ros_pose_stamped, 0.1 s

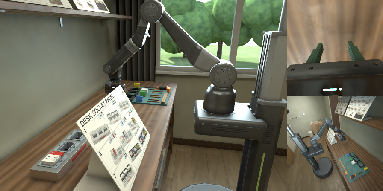R 625 -85 91, 0 1 -100, 100 0 0, 62. Base. Camera 216 1038 541, 20 -93 -32, -98 -21 0
pose: {position: {x: 0.6248, y: -0.0845, z: 0.0911}, orientation: {x: -0.708, y: -0.706, z: -0.005, w: 0.002}}
gripper: {position: 0.0616}
base: {forward: 0.0000, left: 0.0000, turn_left: 0.000}

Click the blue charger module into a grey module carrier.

pose: {position: {x: 0.6076, y: -0.1504, z: 0.0884}, orientation: {x: -0.708, y: -0.706, z: -0.002, w: 0.000}}
